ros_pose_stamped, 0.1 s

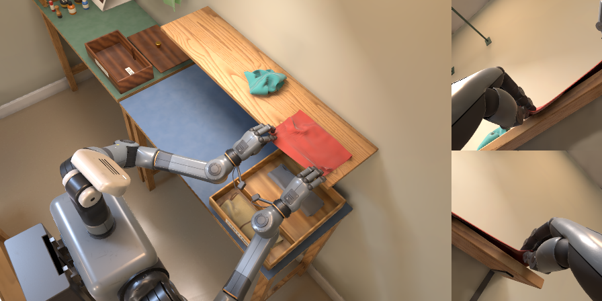R 677 -119 1204, 96 6 -28, 28 2 96, 0, tips 17 58 118, 25 67 124, 6 69 124, -14 63 121. L 660 74 1206, 96 1 -28, -28 0 -96, 0, tips 12 -50 119, 24 -49 124, 6 -66 122, -13 -54 121. Base. Camera 42 -456 2259, 36 44 -82, 82 -57 5
right_pose: {position: {x: 0.6774, y: -0.1194, z: 1.2036}, orientation: {x: 0.549, y: 0.582, z: 0.436, w: 0.411}}
right_gripper: {position: 0.0000}
right_thumb: {thumb_x: 0.0172, thumb_y: 0.0575, thumb_z: 0.1185}
right_index: {index_x: 0.0254, index_y: 0.0675, index_z: 0.1240}
right_middle: {middle_x: 0.0056, middle_y: 0.0685, middle_z: 0.1235}
right_ring: {ring_x: -0.0140, ring_y: 0.0628, ring_z: 0.1206}
left_pose: {position: {x: 0.6601, y: 0.0735, z: 1.2056}, orientation: {x: -0.569, y: 0.561, z: -0.423, w: 0.427}}
left_gripper: {position: 0.0000}
left_thumb: {thumb_x: 0.0117, thumb_y: -0.0505, thumb_z: 0.1195}
left_index: {index_x: 0.0236, index_y: -0.0488, index_z: 0.1244}
left_middle: {middle_x: 0.0056, middle_y: -0.0657, middle_z: 0.1221}
left_ring: {ring_x: -0.0132, ring_y: -0.0541, ring_z: 0.1209}
base: {forward: 0.0000, left: 0.0000, turn_left: 0.000}

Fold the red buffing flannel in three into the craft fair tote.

right_pose: {position: {x: 0.6775, y: -0.1200, z: 1.2041}, orientation: {x: 0.550, y: 0.582, z: 0.436, w: 0.411}}
right_thumb: {thumb_x: 0.0215, thumb_y: 0.0740, thumb_z: 0.1084}
right_index: {index_x: 0.0248, index_y: 0.0535, index_z: 0.1196}
right_middle: {middle_x: 0.0056, middle_y: 0.0625, middle_z: 0.1216}
right_ring: {ring_x: -0.0141, ring_y: 0.0638, ring_z: 0.1204}
left_pose: {position: {x: 0.6599, y: 0.0738, z: 1.2056}, orientation: {x: -0.569, y: 0.561, z: -0.423, w: 0.427}}
left_thumb: {thumb_x: 0.0201, thumb_y: -0.0702, thumb_z: 0.1093}
left_index: {index_x: 0.0219, index_y: -0.0297, index_z: 0.1153}
left_middle: {middle_x: 0.0056, middle_y: -0.0640, middle_z: 0.1214}
left_ring: {ring_x: -0.0134, ring_y: -0.0538, ring_z: 0.1209}
